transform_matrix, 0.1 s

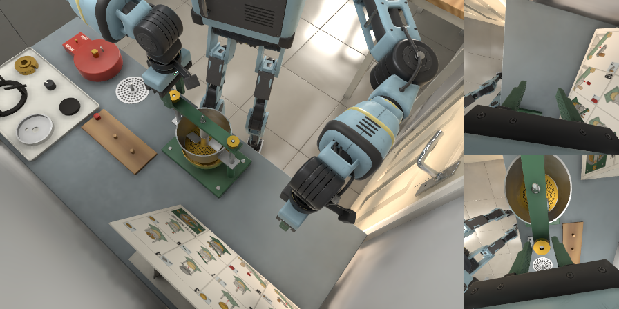R 424 -52 221, -1 1 -100, 97 -24 -1, 40. L 593 307 154, 0 0 -100, 93 -36 0, 60. Base. Camera 832 217 884, -42 -11 -90, -32 95 3
right matrix: 0.238 0.971 -0.005 0.424 0.971 -0.238 0.008 -0.052 0.006 -0.007 -1.000 0.221; gripper: 0.040
left matrix: 0.365 0.931 0.000 0.593 0.931 -0.365 0.005 0.307 0.005 -0.001 -1.000 0.154; gripper: 0.060
base: 0.000 0.000 0.000

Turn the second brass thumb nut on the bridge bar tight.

right matrix: -0.203 0.979 0.000 0.424 0.979 0.203 0.014 -0.052 0.014 0.003 -1.000 0.221
left matrix: 0.365 0.931 0.000 0.593 0.931 -0.365 0.005 0.307 0.005 -0.002 -1.000 0.153
